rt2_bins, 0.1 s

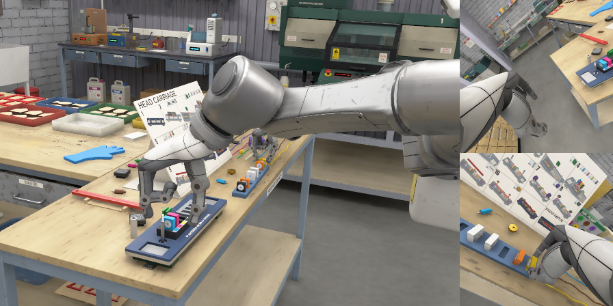R 644 -334 42, 0 0 -100, 100 9 0, 10, tips 15 31 134, 17 67 135, 7 47 77, -11 43 69. L 433 510 229, 0 0 -100, -97 -24 0, 37, tips 13 -14 134, 16 -88 136, 7 -47 80, -11 -43 71. Base. Camera 54 1060 551, 43 -85 -31, -88 -47 5

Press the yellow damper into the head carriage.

0 128 128 128 128 128 128 255 128 128 128 128 128 128 128 128 128 128 128 127 128 128 128 128 128 128 163 128 128 128 128 128 128 128 128 128 128 128 128 128 128 128
